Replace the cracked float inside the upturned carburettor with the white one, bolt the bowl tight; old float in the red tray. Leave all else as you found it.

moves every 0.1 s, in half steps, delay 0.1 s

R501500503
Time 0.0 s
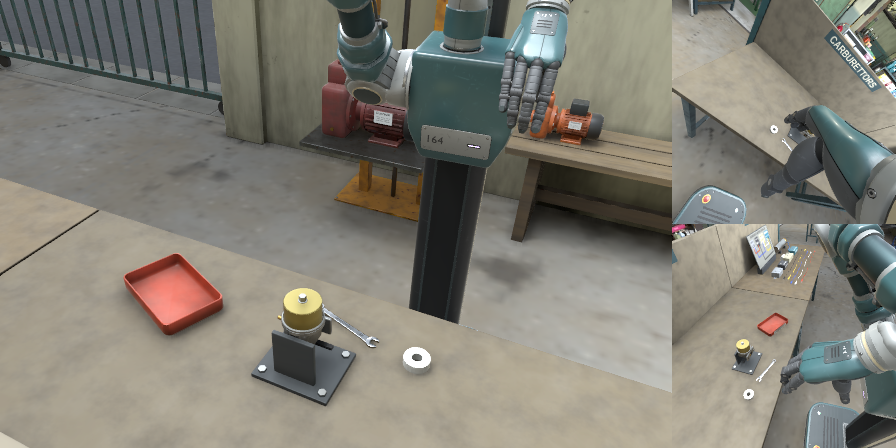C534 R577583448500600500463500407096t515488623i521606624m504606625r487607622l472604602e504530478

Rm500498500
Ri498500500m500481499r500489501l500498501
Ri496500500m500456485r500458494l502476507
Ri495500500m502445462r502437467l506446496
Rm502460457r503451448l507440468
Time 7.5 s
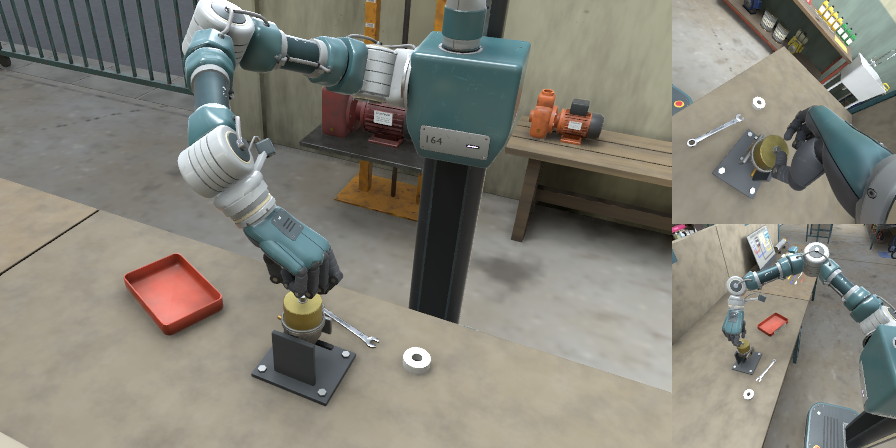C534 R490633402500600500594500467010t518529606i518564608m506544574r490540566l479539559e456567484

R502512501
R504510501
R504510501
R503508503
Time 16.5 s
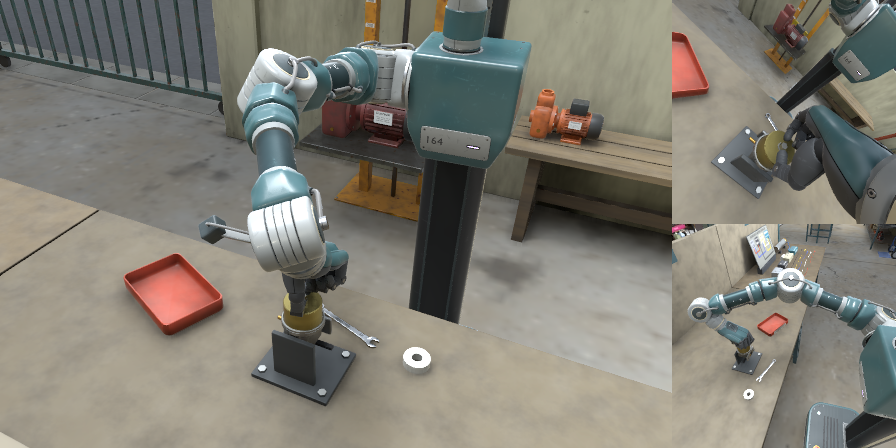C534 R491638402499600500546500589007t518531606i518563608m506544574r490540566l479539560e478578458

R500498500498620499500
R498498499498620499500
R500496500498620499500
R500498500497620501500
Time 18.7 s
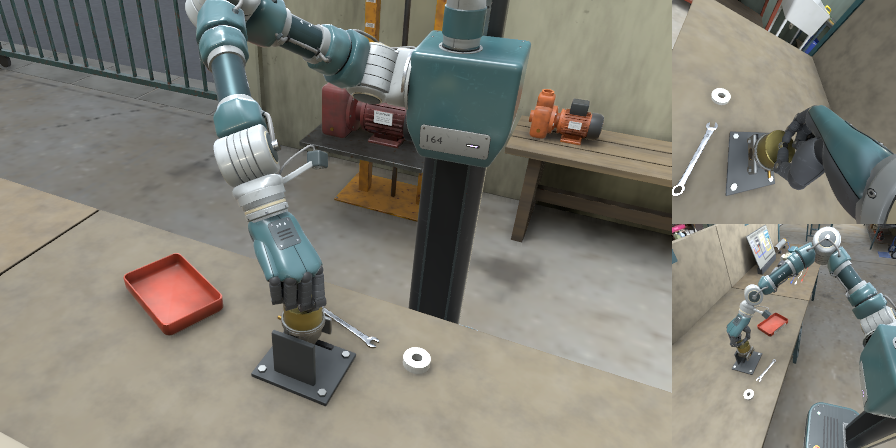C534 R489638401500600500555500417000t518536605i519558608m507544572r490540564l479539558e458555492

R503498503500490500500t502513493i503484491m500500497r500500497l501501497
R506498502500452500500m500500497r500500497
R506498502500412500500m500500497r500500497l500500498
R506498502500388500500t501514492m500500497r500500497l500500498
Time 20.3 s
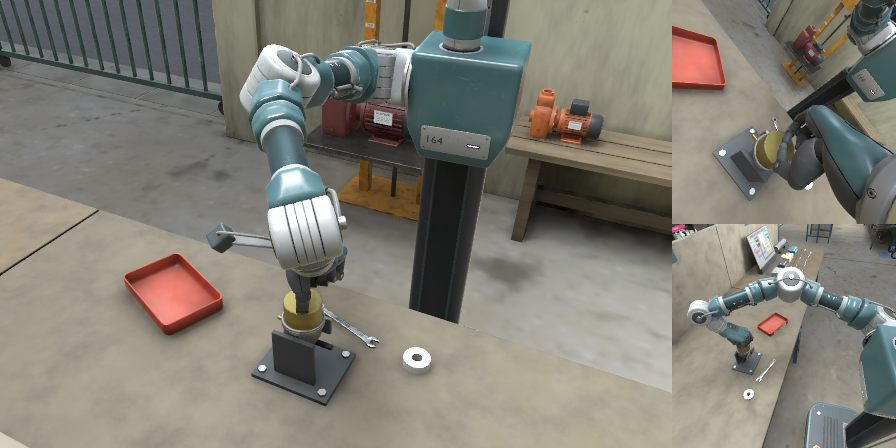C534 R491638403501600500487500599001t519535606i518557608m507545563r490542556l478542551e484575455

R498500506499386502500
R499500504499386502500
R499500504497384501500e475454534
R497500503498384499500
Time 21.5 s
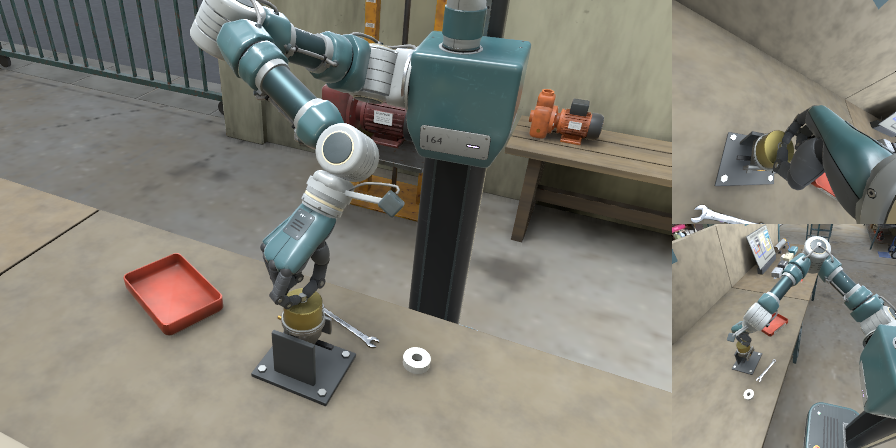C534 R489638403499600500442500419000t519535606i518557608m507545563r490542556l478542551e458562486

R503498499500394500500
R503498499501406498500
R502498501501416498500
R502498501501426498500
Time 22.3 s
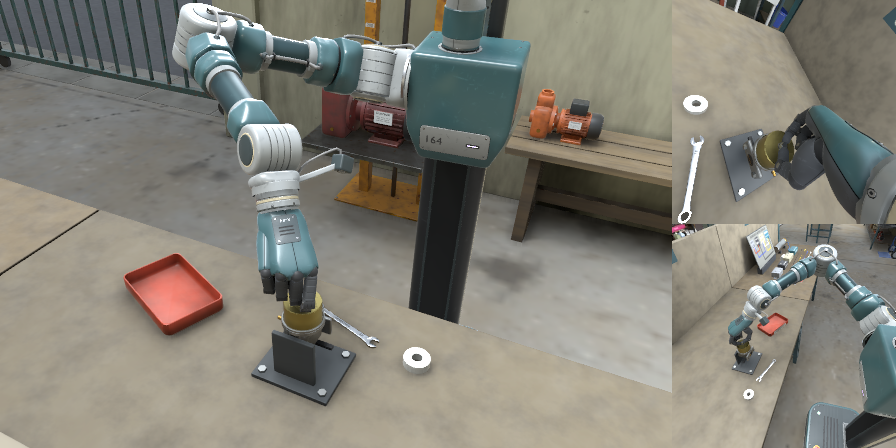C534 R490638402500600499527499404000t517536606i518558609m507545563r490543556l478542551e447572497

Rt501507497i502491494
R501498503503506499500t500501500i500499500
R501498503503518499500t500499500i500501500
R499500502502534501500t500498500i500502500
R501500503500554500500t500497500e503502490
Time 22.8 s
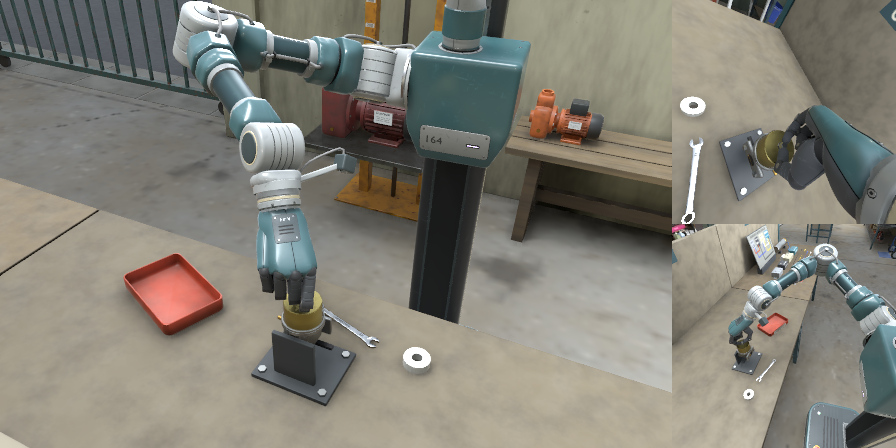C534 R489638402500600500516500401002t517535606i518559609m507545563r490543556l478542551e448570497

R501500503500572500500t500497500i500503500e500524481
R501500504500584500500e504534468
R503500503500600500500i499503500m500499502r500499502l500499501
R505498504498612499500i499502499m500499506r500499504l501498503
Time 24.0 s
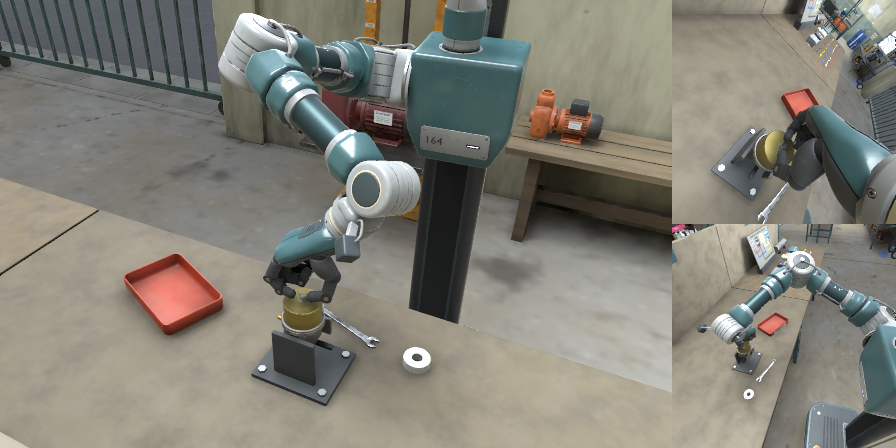C534 R491638403500600499412500547006t517532606i518563608m507543574r490540566l479539559e478568462

R506500500501620498500e535544461
R504500499500620500500
R504500499502620501500e522534476
R505498497500618500500
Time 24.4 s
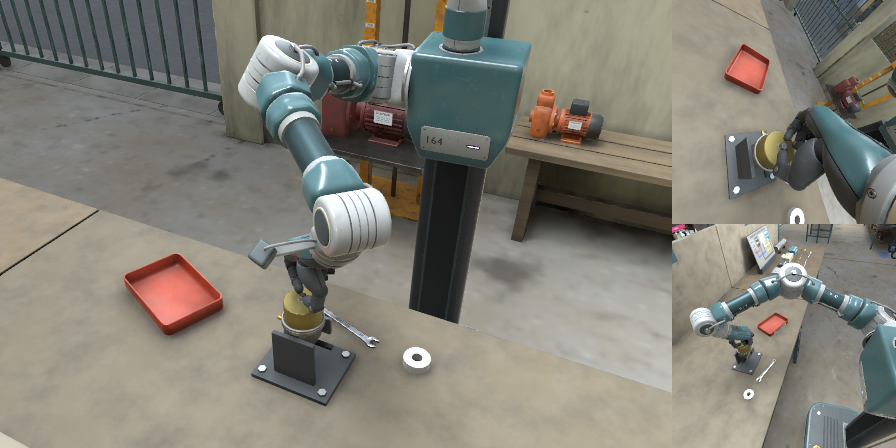C534 R491638403500600500476500597006t517532606i518563608m507543574r490540566l479539559e483575455

R503498497500618500500
R501500498500618500500e469524511
R499498497500620500500
R501498498500620500500
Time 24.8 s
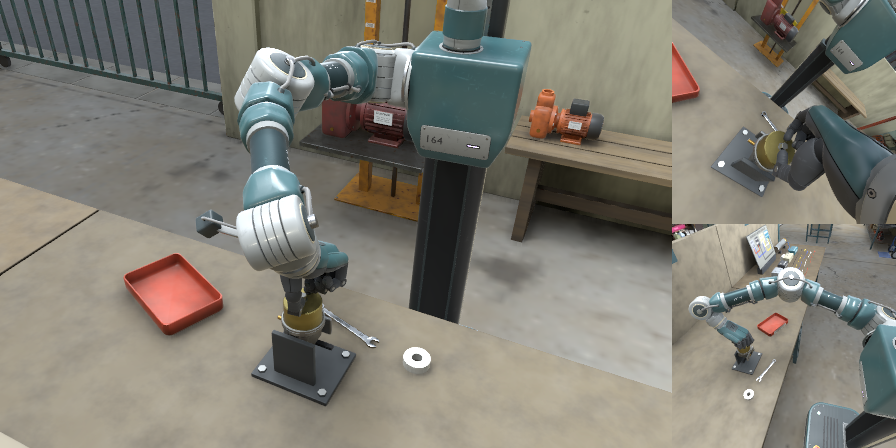C534 R491638402499600500555500584006t517532606i518563608m507543574r490540566l479539559e478578458

R500498500498620499500
R500498500498620499500
R500496500498620499500
R499498502500620500500
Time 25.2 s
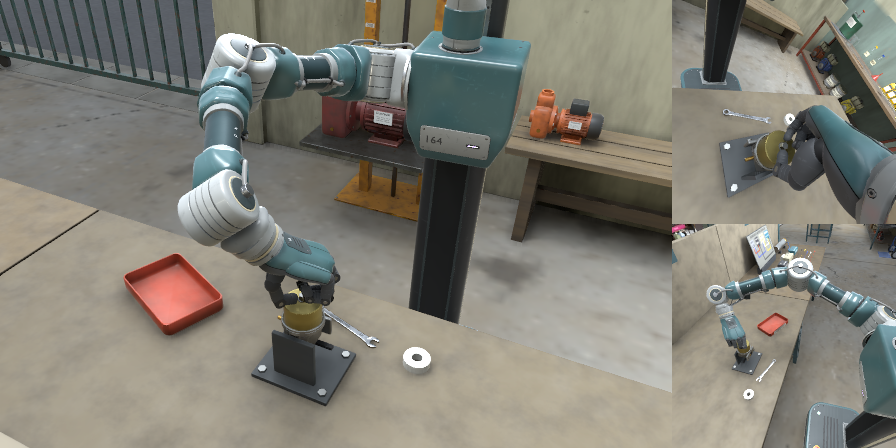C534 R490638401500600500599500515006t517532606i518563608m507543574r490540566l479539559e462575472

R499498502498620499500
R501498503497620501500e464440587
R501498503497620501500
R503498503497610501500
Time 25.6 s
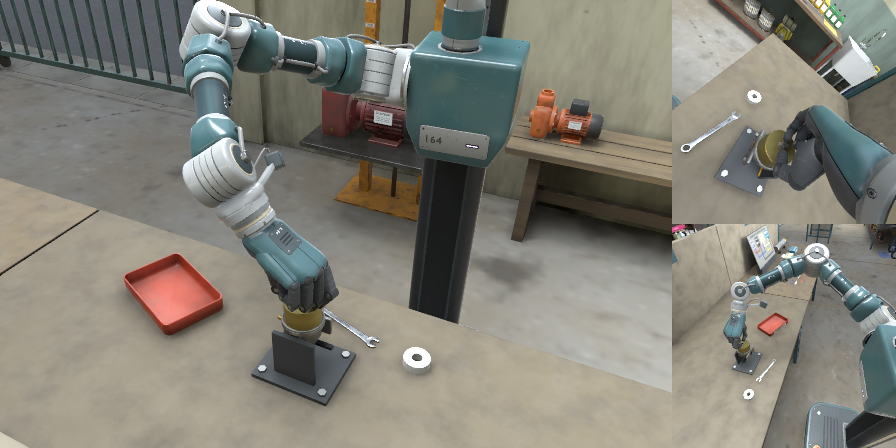C534 R490638401500600501578501437006t517532606i518563608m507543574r490540566l479539559e455564489

R503500505497568501500
R503498503497526501500
hold
R500500500500500500500
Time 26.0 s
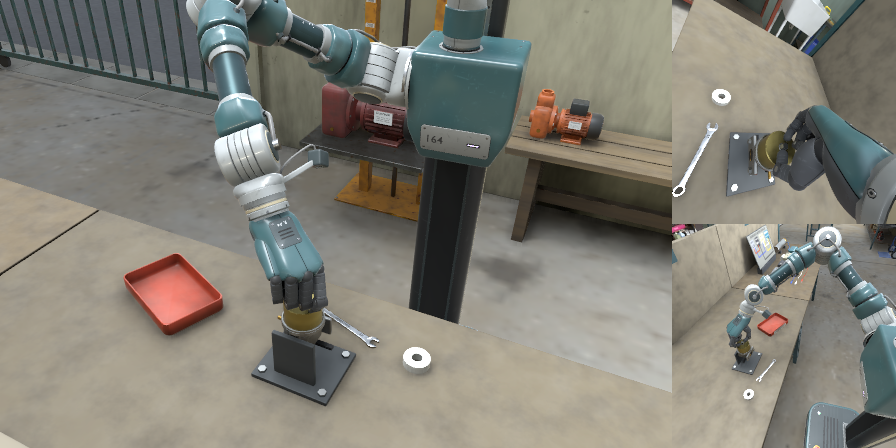C534 R490638401500600500555500417006t517532606i518563608m507543574r490540566l479539559e458555492

hold
hold
Rt501505500i501495500
R503498503
Ri500495500
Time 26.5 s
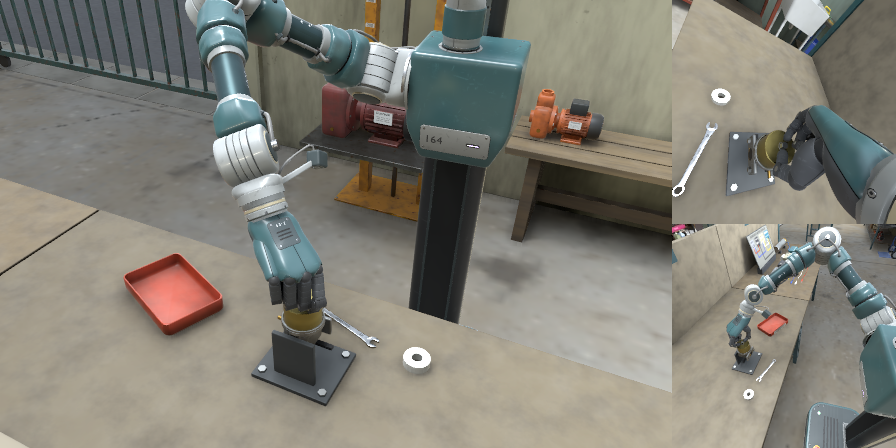C534 R490638401500600500555500417003t518534606i518561608m507543574r490540566l479539559e458555492

Rt500497500i500495500
Rt500500498i500496498m500500499
Rt501506496i502491495m500500497r500500497l500500498
Rt502513493i503487491l501500497
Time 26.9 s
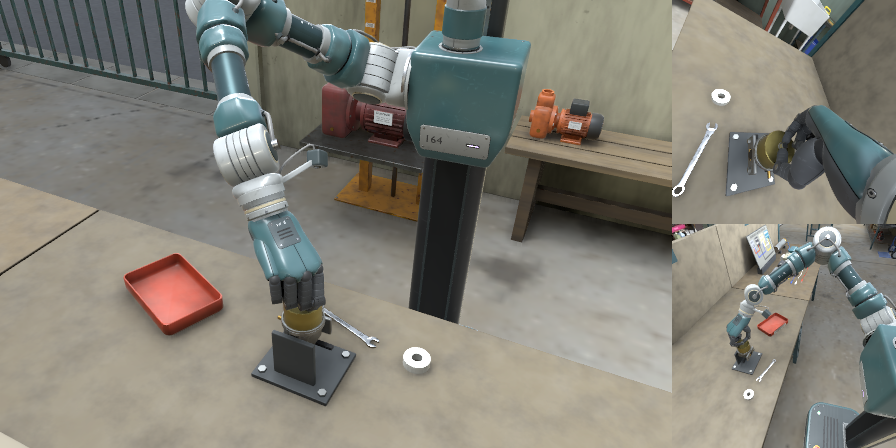C534 R490638401500600500555500417001t518534606i518558608m507543574r490540566l479539559e458555492

Ri503486491m500500497r500500497
R504498501500472500500t501514493i503485490m500500497r500500497l501501497
R506498502500430500500m500500497r500500497
R506498502500396500500i503484490m500500497r500500497l500500498e471608458
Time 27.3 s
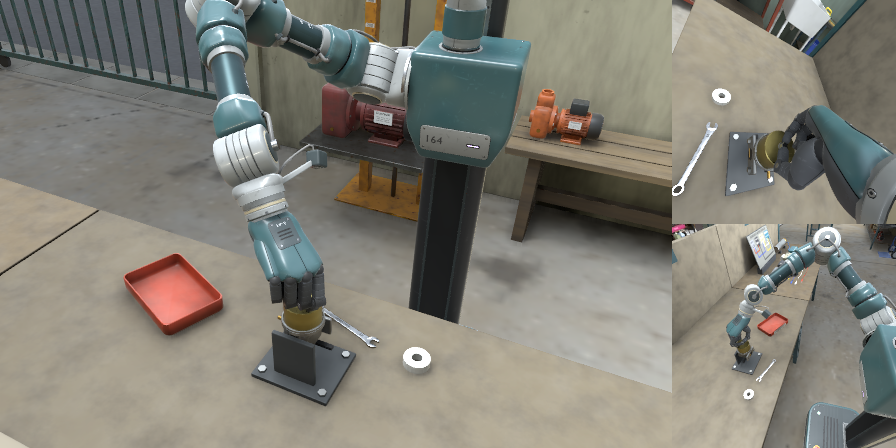C534 R490638401500600500565500424000t517536605i519558608m507543570r490540562l479540556e455562491

R506498502500386500500m500500497r500500497l500500498
R508498502500386500500
R507498504500386500500t502514492m500500497r500501497l500501498
R507500504500384500500
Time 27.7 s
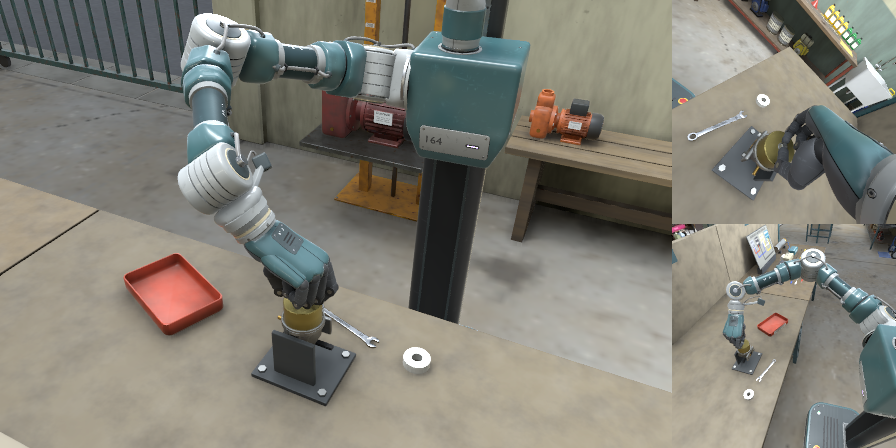C534 R490638401500600500600500490000t517536606i518557609m507543566r490540559l479540553e458576476

R507500504500384500500
R506500506500386500500m500501498r499501499l500501499e587512416
R506500506499386502500
R505500506499384502500
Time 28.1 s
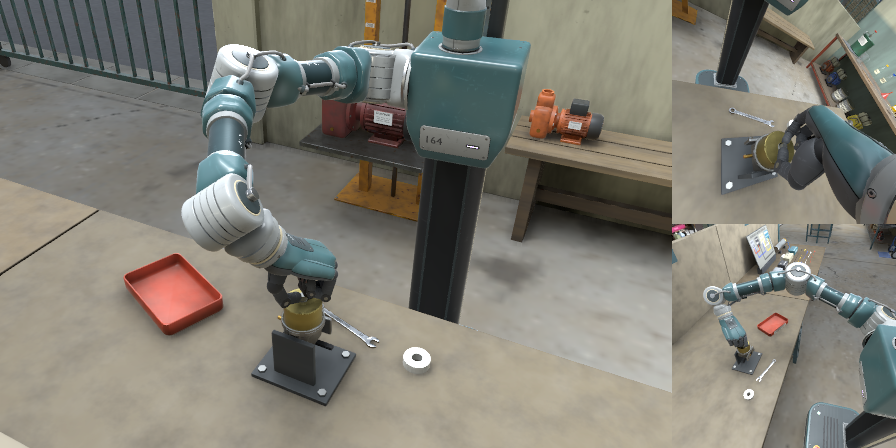C534 R491638401501600499577500564000t518536606i518557609m507544563r490542557l478541552e473579461

R504502508499384502500m500501499r500502499
R504502508499386502500e555478473
R504500508499386504500
R502500507499386504500
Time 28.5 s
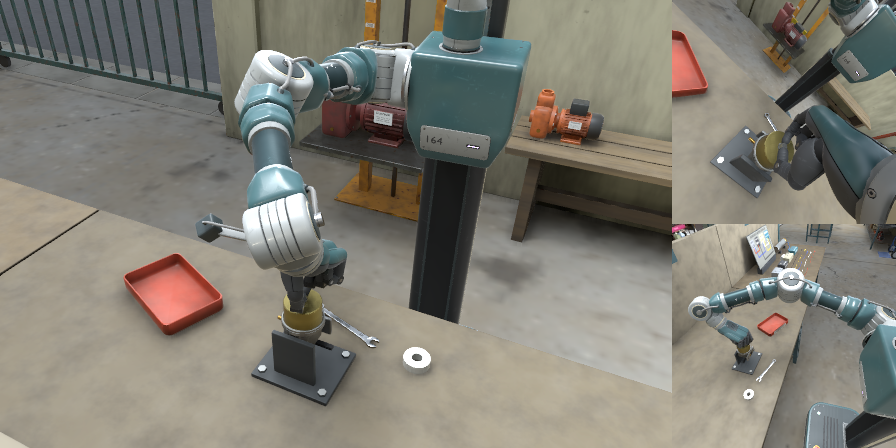C534 R491638402502600500508500600001t518535606i518557609m507545562r490543556l478542551e483576455

R502502507499384504500
R500500506499384502500e494456519
R501500504499384502500
R499500504499384502500
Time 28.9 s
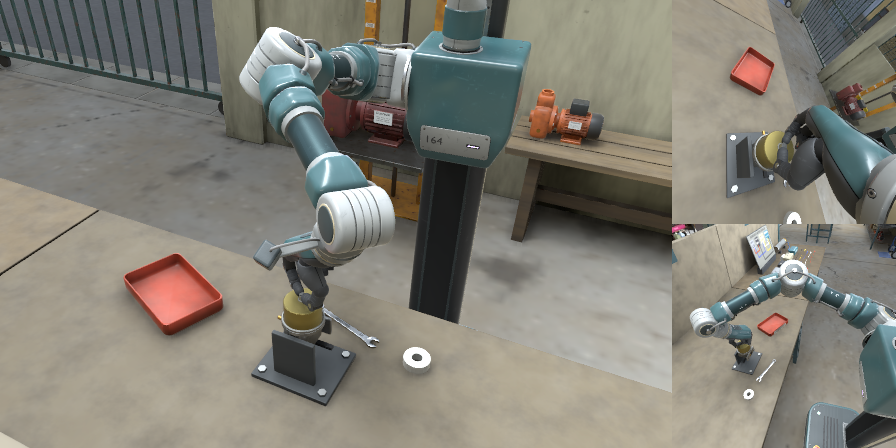C534 R491638403501600500435500576001t518535606i519557609m507545562r490543556l478542551e482567459

R499500504497384501500
R499500504497384501500
R499500502498384499500
R499500502498384499500
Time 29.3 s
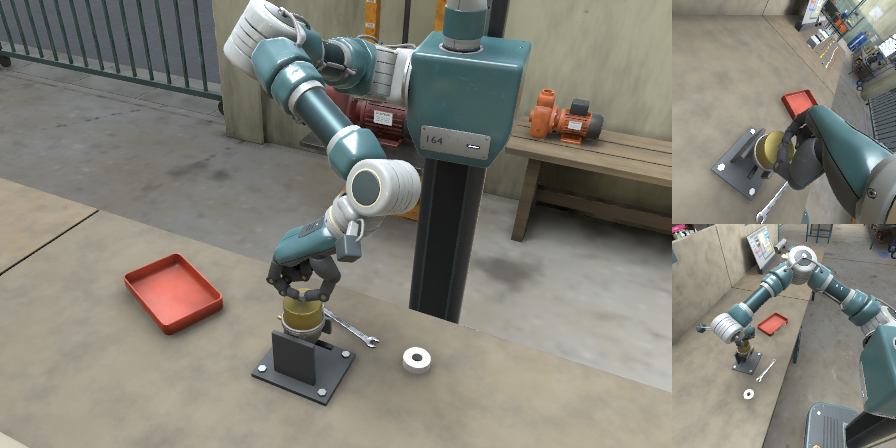C534 R490638403500600500400500506001t518535606i518557609m507545562r490543556l478542551e473561469

R500500500498384499500
R500500500497384501500
R500500500500384500500
R500500500500388500500
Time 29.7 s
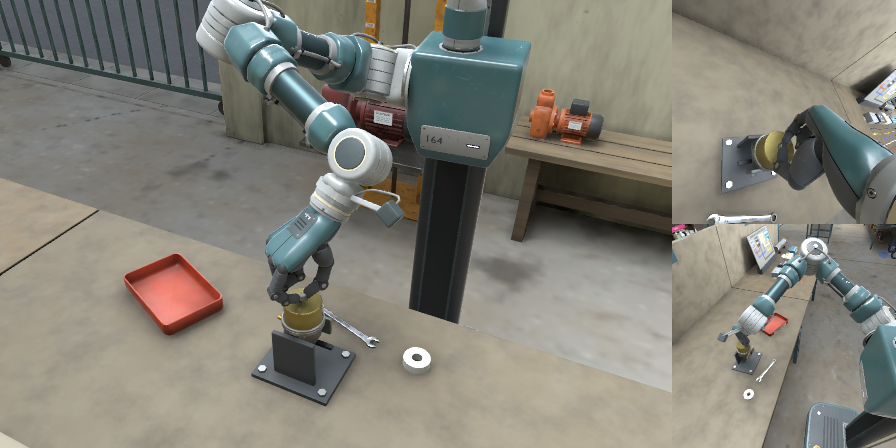C534 R490638403500600500425500433001t518535606i518557609m507545562r490543556l478542551e459563484

R502500501500390500500e444528573
R502498501498412499500
R501498503498450499500
R501498503
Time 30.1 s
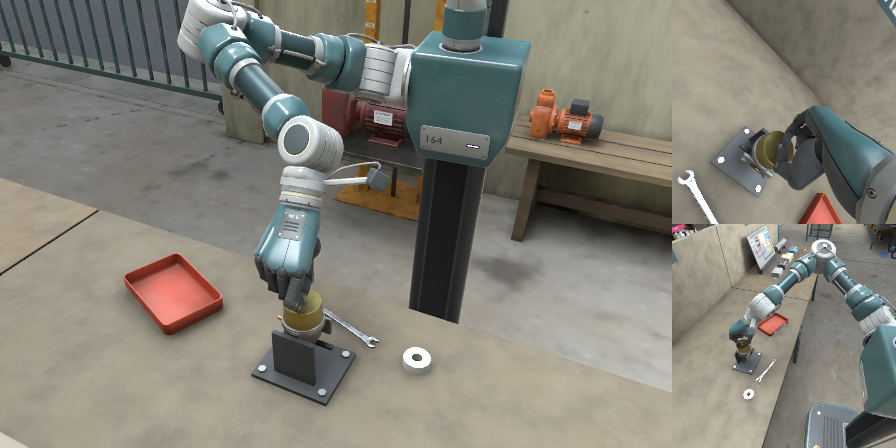C534 R489638402499600500482500402001t518535606i518557609m507545562r490543556l478542551e451567494

hold
R501498503499500497500
hold
R501498503499498497500
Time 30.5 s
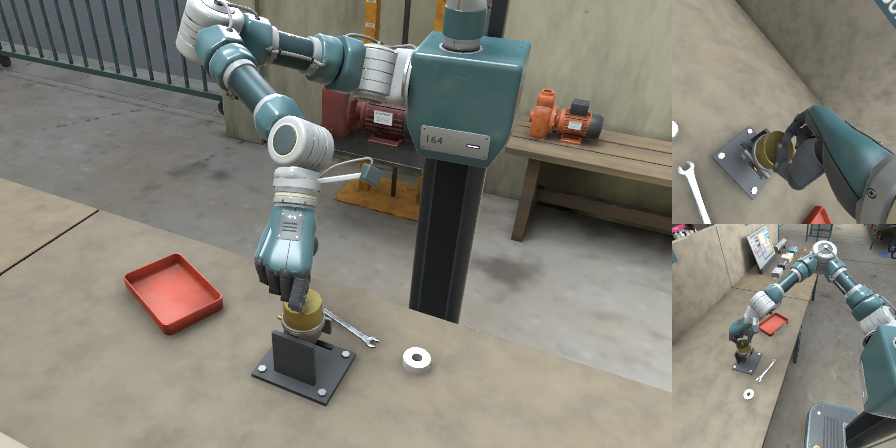C534 R489638402500600500485500401001t518535606i518557609m507545562r490543556l478542551e450567494

R501496503500486500500
R501494503500474500500
R501494503500476500500
hold
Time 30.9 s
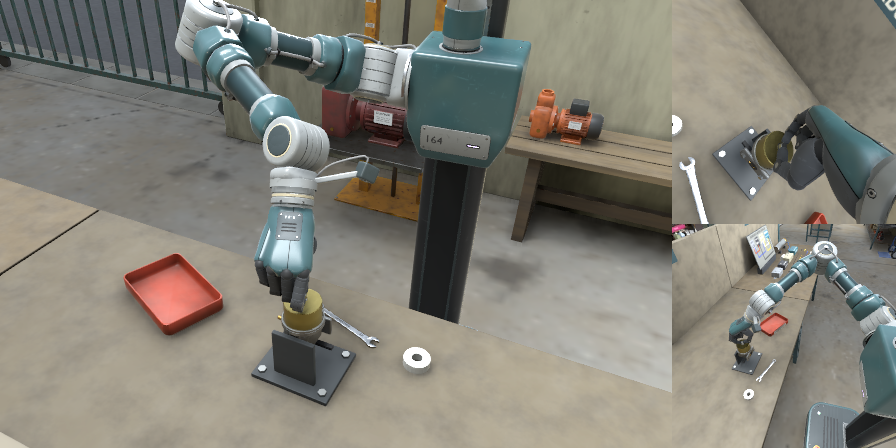C534 R489638402499600500497500400001t518535606i518557609m507545562r490543556l478542551e449569496

hold
hold
hold
hold
hold
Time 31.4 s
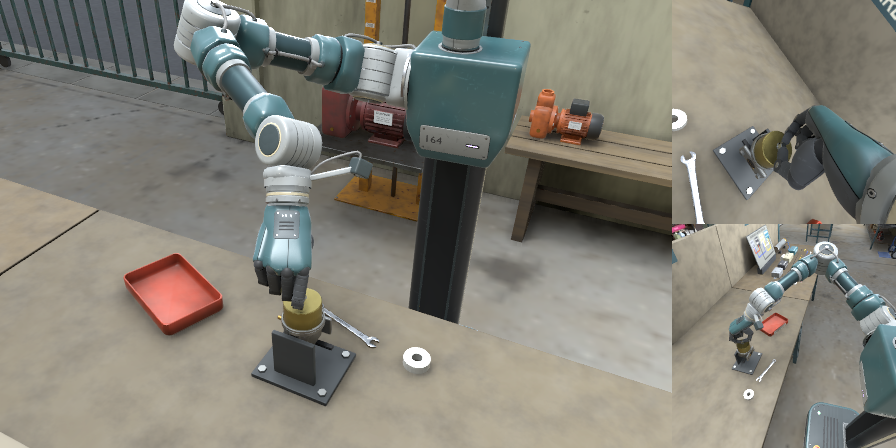C534 R489637402500600500499500400000t518536606i519556608m507545562r490543556l478542551e449569496

R508500502
hold
hold
hold
R506502502500488500500t501512494i502488492
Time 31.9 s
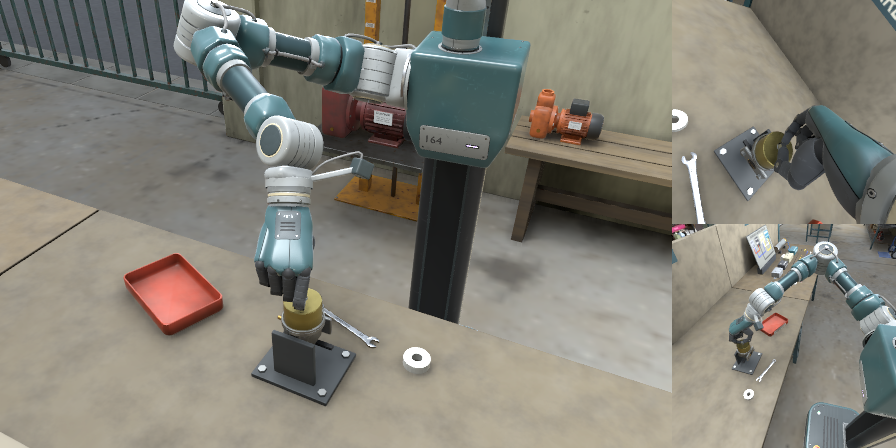C534 R489637402500600500499500400000t518536606i519556608m507545562r490543556l478542551e449569496

R506504500500476500500t500505498i501494497
R506502500500470500500t501500500i499500500
R506500502500470500500t501498500i497501500e494510505
R504500501500476500500t501498500i499502500
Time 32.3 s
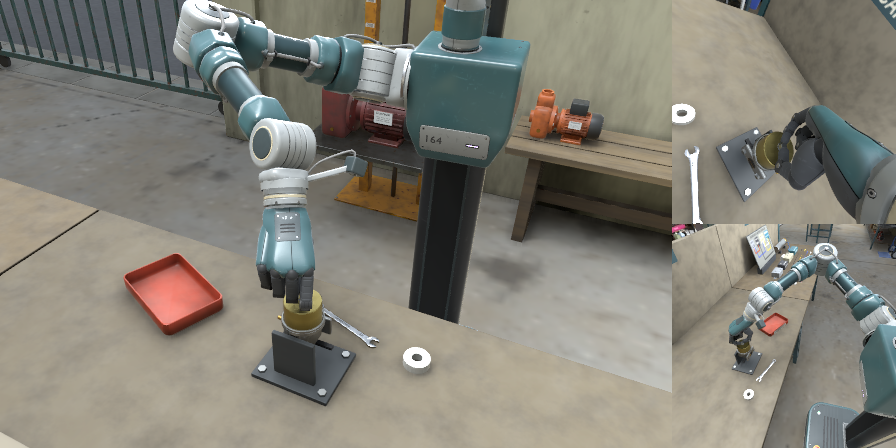C534 R490637402500600500514500401000t517535606i519557609m507545562r490543556l478542551e448571497

R504496501t501497500i500503500
R502482501500508500500t500495502i499505500m500500501
R501470503500528500500t500492500i499509499m500499505r500499502l500500503
R505466504499538502500t500495500i499507499m500499506r500498506l501498505
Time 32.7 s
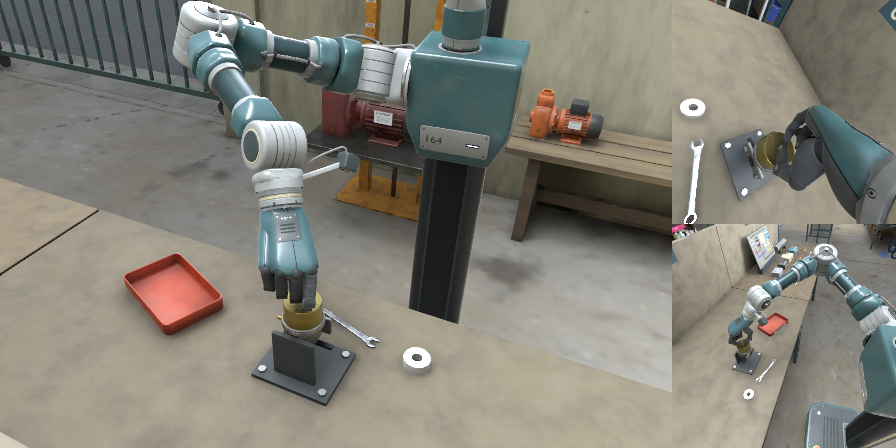C534 R490636402500600500517500402008t518531607i518561608m507545563r490543556l478542551e449569497

R510470503499544502500m500500506r500499504l500499503
R508480500500566500500m499500506r500498506l501498505e518482476
R504490499500586500500m499500505
R504498501498566499500m500499504r500499504
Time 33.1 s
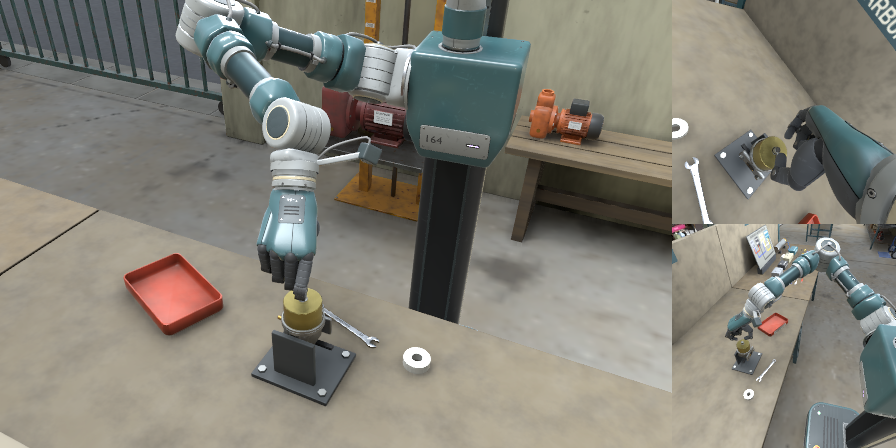C534 R491631402500600500479500402014t518527606i517567608m506544571r490541563l478539557e452564493

R502496501497530501500r500500502l500500502
Rm500500501l500500501
Rr500500501
R504500501
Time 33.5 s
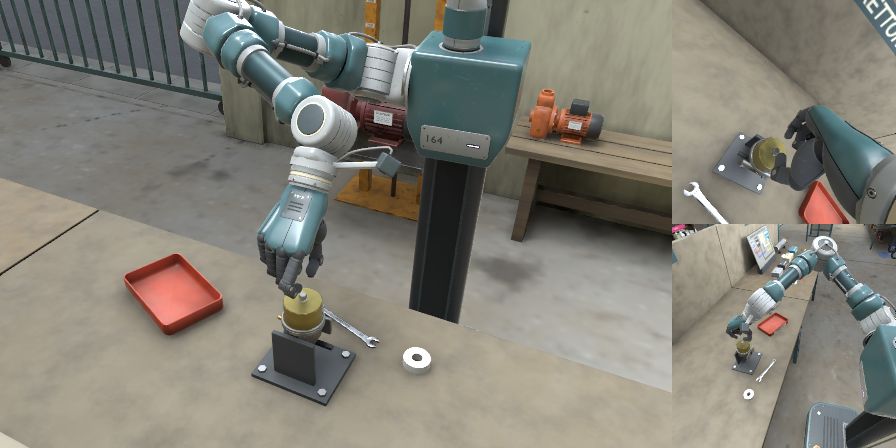C534 R491630402500600499459499409013t518527606i517567608m506543574r490540565l478539560e454563491

Rt500500501i500500502m500500501
Rt500495508i499507510m500500510
Rt501482516i501521517m499510530
Rt500471516i505532514m499538546
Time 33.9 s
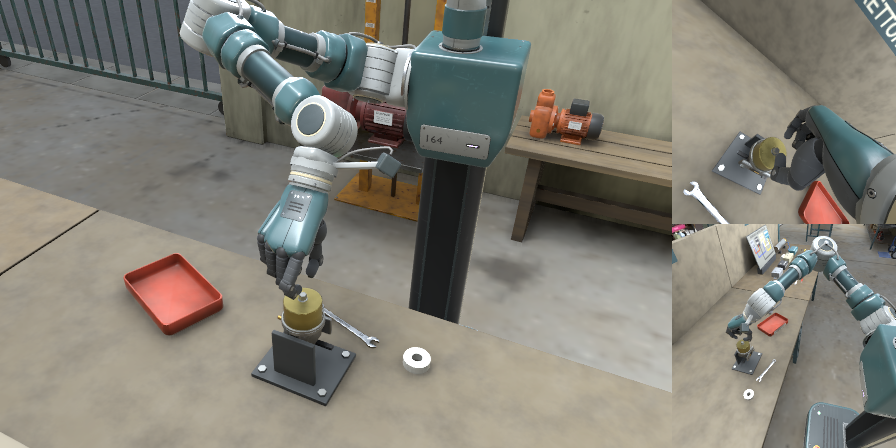C534 R491630402500600499459499409019t518524612i517572615m506543581r490540566l478539560e454563491

Rt498469508i504526506m500553539
Ri505512500m501544519
Rt498490498i503506498m501527502
Rm501514499
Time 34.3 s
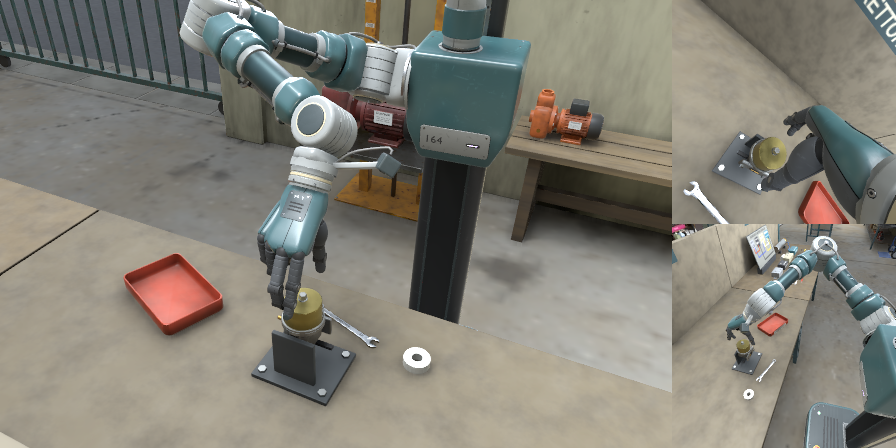C534 R491630402500600499459499409094t516490624i522602626m506596627r490540566l478539560e454563491

Ri501503499
R502500501t499504501i500497501m500499500
R502514501t499511501i500489501m500491499
R504532501t500516501i500486501m500489500
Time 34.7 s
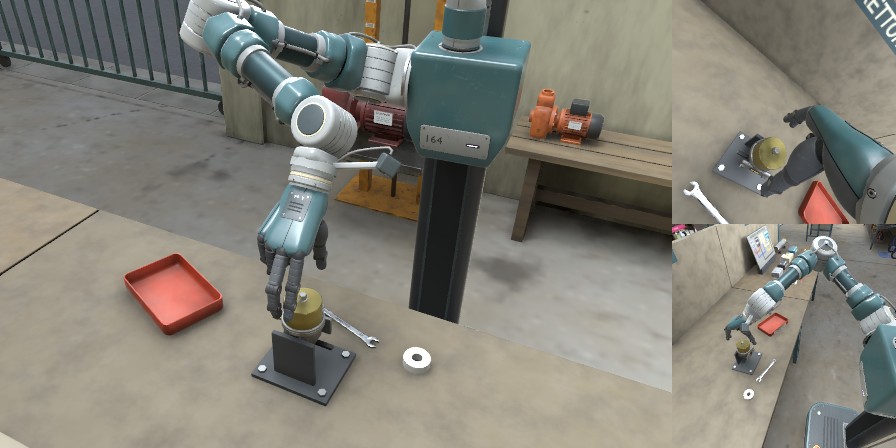C534 R491630402500600499459499409096t515491624i523603625m506604626r490540566l478539560e454563491

R504544501t500512500i500489500m500488500
R504544501t500504500i500499500m500497500
R504532501t500502500i501500500m500499500
Ri500497500m500496500
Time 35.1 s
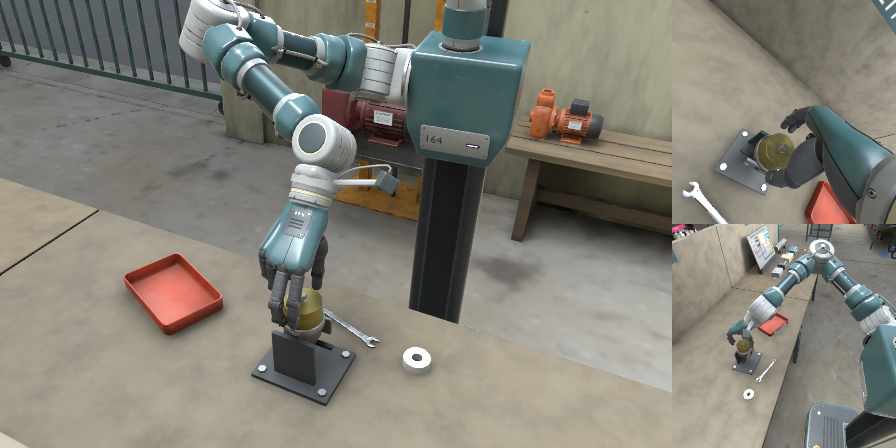C534 R491639402500600500459500409074t515504624i523592626m506593625r490540566l478539560e453567489

Rt500513500i500495500m500494500r500500499l500500499
Rt500501500i500501500m500499500
Rt500498500i500499500m500499500r500500501l501500500
Rr500500501
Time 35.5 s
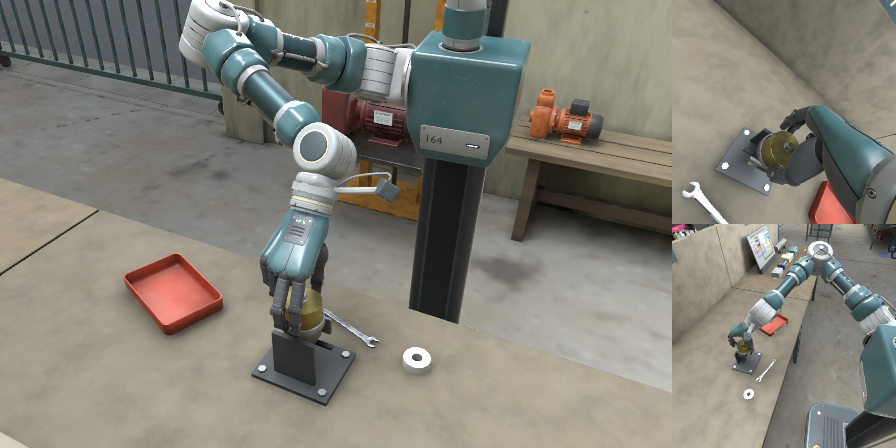C534 R491640402500600500459500409065t515510625i524590626m506589625r490540565l478539559e453567489

Rm500499500
R500498500
R498498499
hold
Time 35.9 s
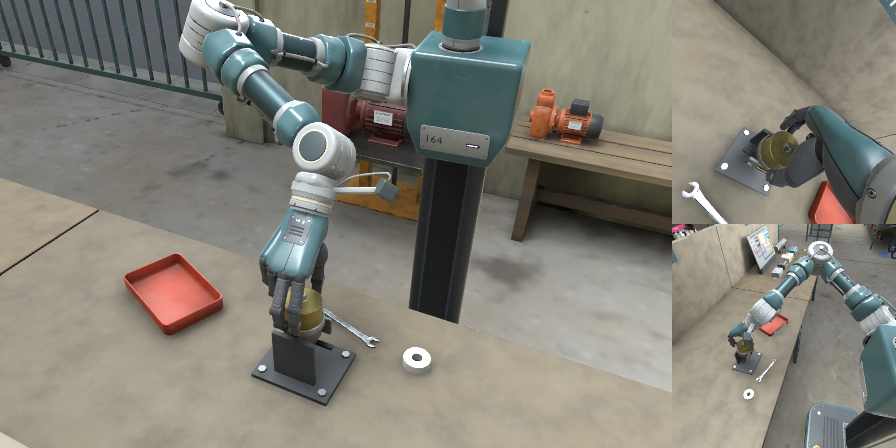C534 R491640402500600500459499409067t515506625i524588626m506588625r490540566l479539559e453567489

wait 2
Rt500503500i500497500m500496500
Rt500504500i500496500m500495500
Rt500504500i500496500m500495500
Rt500504500i500496500m500495500
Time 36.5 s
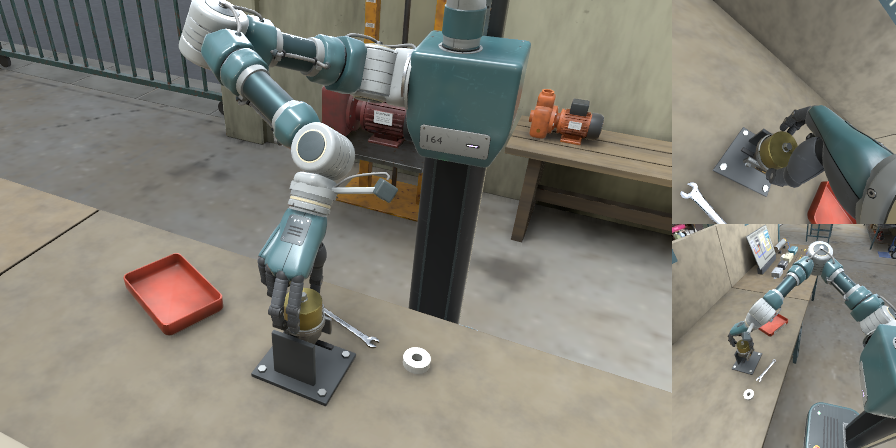C534 R490640402500600500459500409061t515509625i524585626m506584625r490540566l479539559e453567489

Rt500504500i500496500m500495500
Rt500504500i500495500m500495500
Rt500504500i500495500m500495500
Rt500499500i500495500m501500500
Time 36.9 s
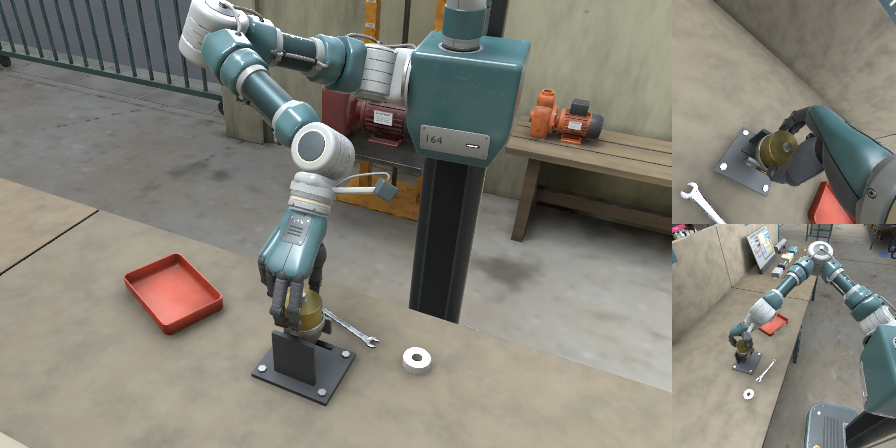C534 R490640402500600500459500409053t515512625i524580626m506579626r490540566l479539559e453567489

Rt500501500i500499500m500499500
Rt500507499i500498499m500497499r500500499l500500499
Rt500513498i500496499m500494498r500500497l500500497
Rt501514498i499495499m500494498
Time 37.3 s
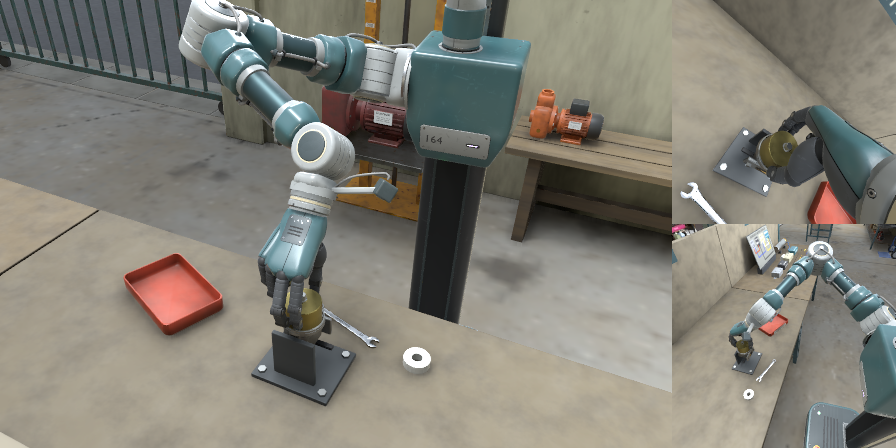C534 R490640402500600500459500409052t515512624i524578625m506578625r490540565l479539559e453567489

R502496501t501514499i499493500m500492499r500500497l501500497
R502488501r500500497
R502474501502502501500l501501498
R503458503r500500497l500500498
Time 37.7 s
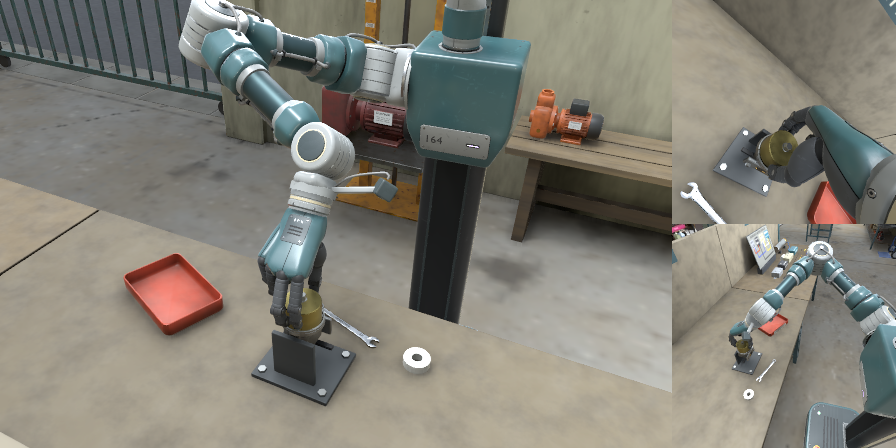C534 R490639402500600500459500409050t515513624i524578626m506578626r490540561l479539555e454566489

R499450504
R478456504500504500500r500501497l500500498
R452472506500510500500e489494528
R424492508500516500500e483502534
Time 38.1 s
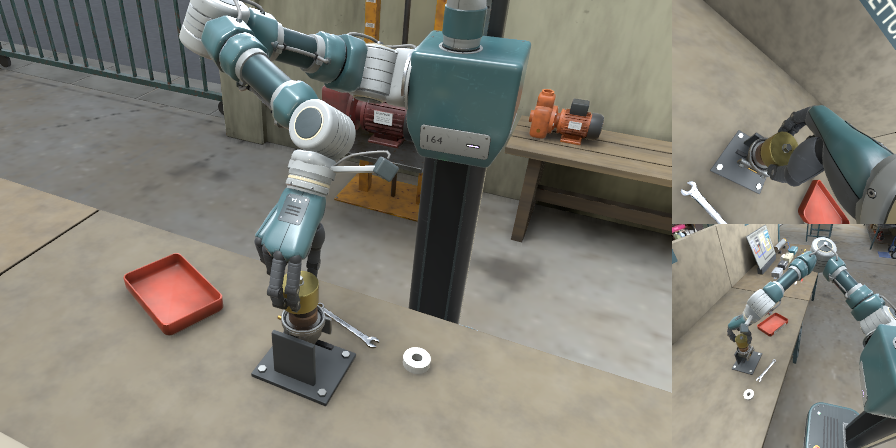C534 R487630402500600500457500410049t516513624i523576626m506578626r490540558l479539553e453563493

R407508511500520500500r499501498l500501499
R400526511500522500500
R405542510500520500500
R417562510500518500500t500514498i500496499m500492498r500502499l500501499
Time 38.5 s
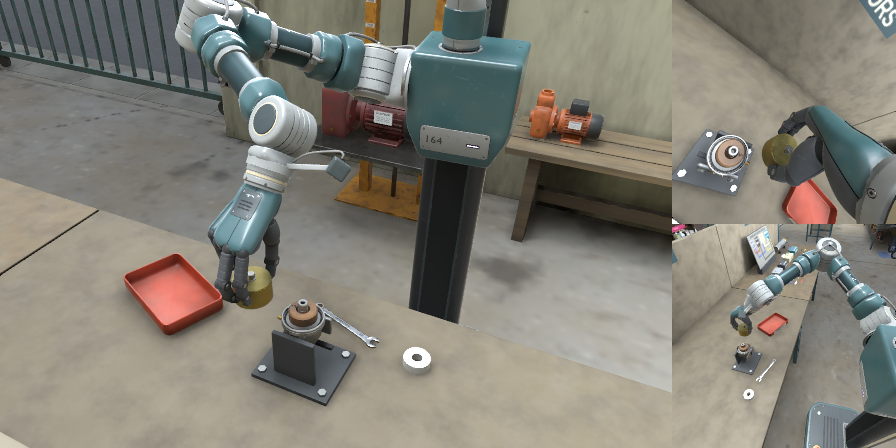C534 R469633404500600501445501417049t516513625i523576626m506578626r490541556l478540552e448568500

R432578508499514502500e478554510
R452594506499512502500e481560500
R470600503
R485592502500504500500
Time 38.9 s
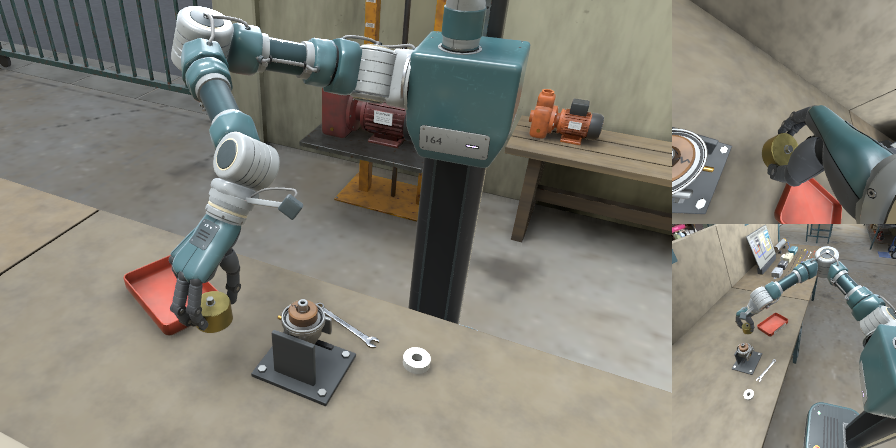C534 R456650406500600501437501422049t516514624i524576625m506579626r490543556l478541551e445578500

R497576501
R504550501
R504530501497500501500
R502514501
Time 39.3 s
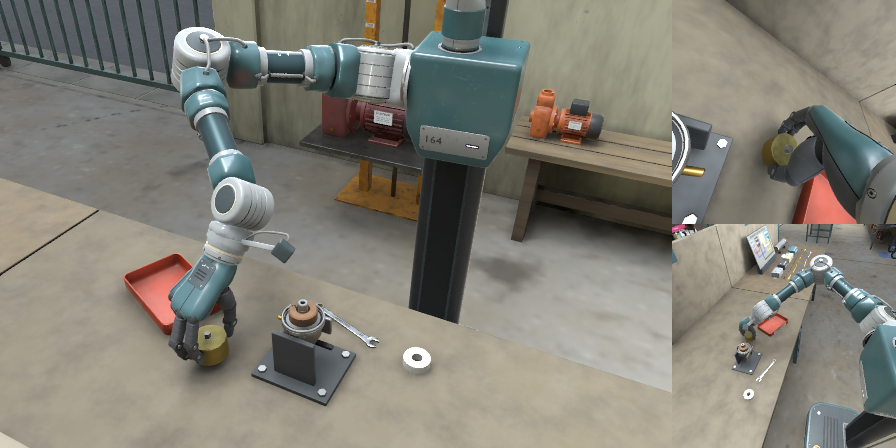C534 R454664406500600501436501423049t516514624i524576625m506579626r490543556l478541551e444584498

R501510503
hold
R501504503
hold
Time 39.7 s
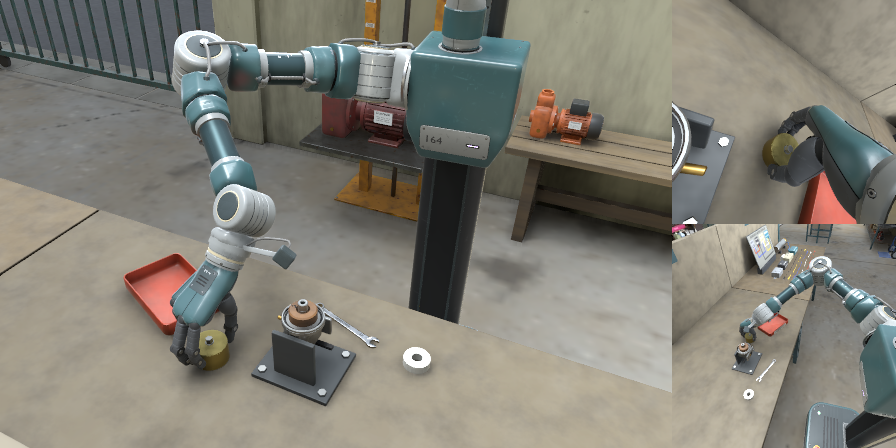C534 R454665406500600500436500423049t516513624i524576625m506578625r490543556l478541551e444584498

hold
R502498501500500500500
hold
Rt499513499
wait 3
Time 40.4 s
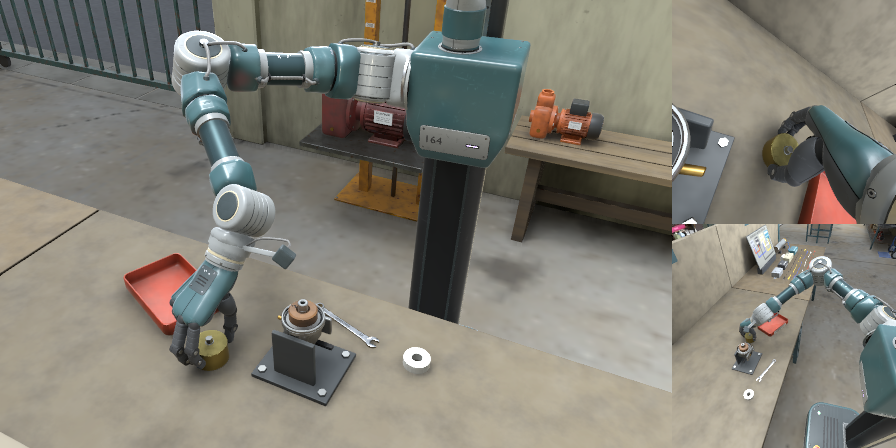C534 R454665406500600500436500423049t515513625i524576625m506578625r490543556l478541551e444584498

R502498501
hold
Rt500512499i499497500m500493499
Rt500505500i500499500m500497500
Rt500499500i500501500m500501500
Rt500499500i500501500
Rt500499500i500502500m500502500
Rt500498500i500502500m500502500
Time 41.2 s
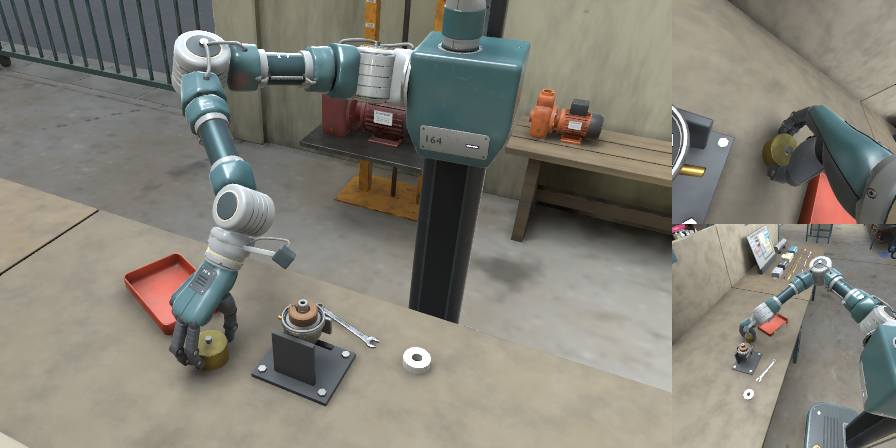C534 R454665406500600500436500423052t515511625i524577625m507580626r490543556l478541551e444584498

Rt500496500i500505500m500505500
Rt500495500i500508500m500505500r500499502l501498503
Rt500498500r500498506l501498505
Rr500499504l500499504
